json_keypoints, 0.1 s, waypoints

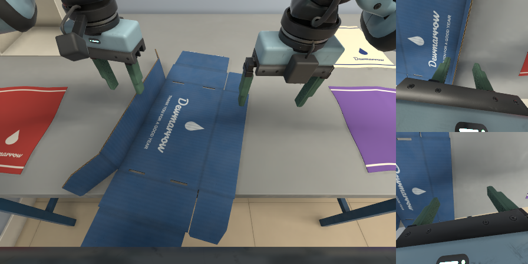R 484 -145 103, 0 1 -100, -1 -100 -1, 105. L 522 150 106, 0 -1 -100, 24 97 -1, 50. Base. Head 0 56. Camera 230 0 365, 56 0 -83, 0 -100 0
{"right": {"points": [483.7, -146.8, 223.0, 484.2, -82.8, 103.7, 483.4, -208.1, 102.3]}, "left": {"points": [521.9, 150.8, 226.1, 530.1, 183.5, 105.8, 513.4, 115.9, 106.4]}, "base": [0.0, 0.0, 0.000], "head": [0.000, 0.979]}

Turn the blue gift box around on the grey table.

{"right": {"points": [484.0, -155.8, 222.5, 484.4, -91.8, 103.0, 483.7, -217.7, 101.9]}, "left": {"points": [521.6, 137.4, 221.0, 530.1, 170.0, 100.7, 513.4, 102.3, 101.4]}, "base": [0.0, 0.1, 0.000], "head": [0.000, 0.971]}
